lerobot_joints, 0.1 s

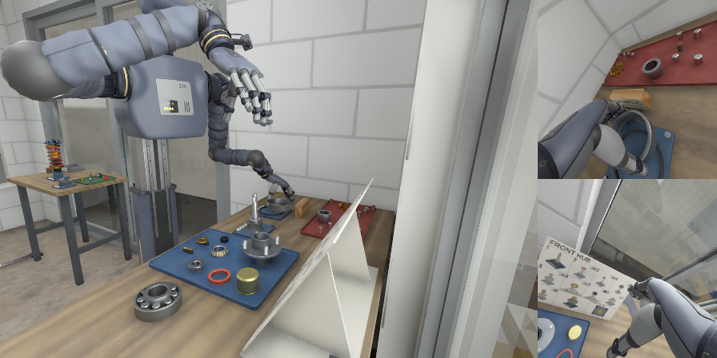R joints 82 31 -63 106 -126 99 -118, 568 -101 418, 0 0 -100, 100 0 0, 96, tips 15 -12 123, 21 106 124, 4 106 125, -13 107 122, -28 104 102. L joints -32 16 1 128 -21 -83 70, 293 358 56, 0 1 -100, -49 -87 0, 95, tips 16 7 125, 22 -103 125, 3 -102 125, -13 -97 122, -27 -96 107. Torso joints 819. Base. Camera 965 -471 426, -65 72 -24, 74 67 2
{"right_j1.pos": 82.2, "right_j2.pos": 31.3, "right_j3.pos": -63.1, "right_j4.pos": 105.8, "right_j5.pos": -126.0, "right_j6.pos": 99.1, "right_j7.pos": -117.7, "right_grip.pos": 100, "right_thumb_x.pos": 14.9, "right_thumb_y.pos": -12.0, "right_thumb_z.pos": 123.1, "right_index_x.pos": 21.1, "right_index_y.pos": 105.6, "right_index_z.pos": 124.2, "right_middle_x.pos": 3.9, "right_middle_y.pos": 106.3, "right_middle_z.pos": 125.3, "right_ring_x.pos": -12.6, "right_ring_y.pos": 106.7, "right_ring_z.pos": 121.6, "right_little_x.pos": -28.2, "right_little_y.pos": 104.4, "right_little_z.pos": 102.2, "left_j1.pos": -31.6, "left_j2.pos": 16.0, "left_j3.pos": 1.2, "left_j4.pos": 128.3, "left_j5.pos": -20.7, "left_j6.pos": -82.7, "left_j7.pos": 69.8, "left_grip.pos": 99, "left_thumb_x.pos": 16.0, "left_thumb_y.pos": 7.2, "left_thumb_z.pos": 124.5, "left_index_x.pos": 21.8, "left_index_y.pos": -103.1, "left_index_z.pos": 125.0, "left_middle_x.pos": 3.2, "left_middle_y.pos": -102.1, "left_middle_z.pos": 125.0, "left_ring_x.pos": -12.7, "left_ring_y.pos": -97.4, "left_ring_z.pos": 121.6, "left_little_x.pos": -27.4, "left_little_y.pos": -95.6, "left_little_z.pos": 106.6, "t1.pos": 819.3, "forward.pos": 0.0, "left.pos": 0.0, "turn_left.pos": 0.0}

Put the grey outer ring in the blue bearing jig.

{"right_j1.pos": 82.2, "right_j2.pos": 31.3, "right_j3.pos": -63.1, "right_j4.pos": 105.8, "right_j5.pos": -126.1, "right_j6.pos": 99.1, "right_j7.pos": -117.6, "right_grip.pos": 100, "right_thumb_x.pos": 14.9, "right_thumb_y.pos": -12.0, "right_thumb_z.pos": 123.1, "right_index_x.pos": 21.1, "right_index_y.pos": 105.6, "right_index_z.pos": 124.3, "right_middle_x.pos": 3.9, "right_middle_y.pos": 106.3, "right_middle_z.pos": 125.3, "right_ring_x.pos": -12.6, "right_ring_y.pos": 106.7, "right_ring_z.pos": 121.6, "right_little_x.pos": -28.2, "right_little_y.pos": 104.3, "right_little_z.pos": 102.2, "left_j1.pos": -39.3, "left_j2.pos": 23.5, "left_j3.pos": 2.7, "left_j4.pos": 133.5, "left_j5.pos": -13.5, "left_j6.pos": -74.9, "left_j7.pos": 64.3, "left_grip.pos": 83, "left_thumb_x.pos": 15.1, "left_thumb_y.pos": -38.9, "left_thumb_z.pos": 124.5, "left_index_x.pos": 20.4, "left_index_y.pos": -76.8, "left_index_z.pos": 128.7, "left_middle_x.pos": 4.1, "left_middle_y.pos": -83.4, "left_middle_z.pos": 124.1, "left_ring_x.pos": -11.7, "left_ring_y.pos": -90.8, "left_ring_z.pos": 122.4, "left_little_x.pos": -27.2, "left_little_y.pos": -95.9, "left_little_z.pos": 107.2, "t1.pos": 820.0, "forward.pos": 0.0, "left.pos": 0.0, "turn_left.pos": 0.0}
